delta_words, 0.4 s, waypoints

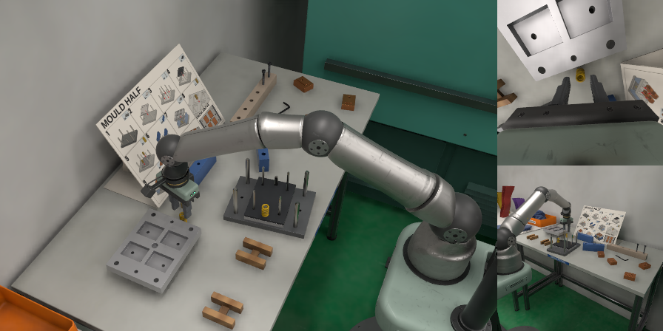R -184 1072 879, 0 100 1, -76 0 65, 36. Base. Camera 1991, 0 72 70, 100 0 0

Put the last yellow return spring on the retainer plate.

R right 1 down 32 away 3 tipaway 0 B500500500
